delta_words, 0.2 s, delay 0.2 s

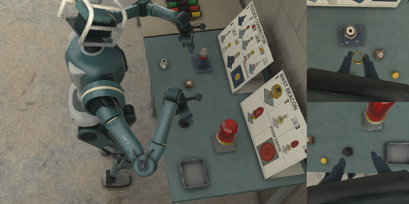R 146 1359 803, 33 94 11, 35 -1 -94, 67. L 195 1406 1234, 30 95 -5, -16 -1 -99, 29. Base. Camera 1564, -1 84 54, 100 1 0

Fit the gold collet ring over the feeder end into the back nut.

R right 0 L right 43 up 7 away 24 ccw 3 close 11 B500500500
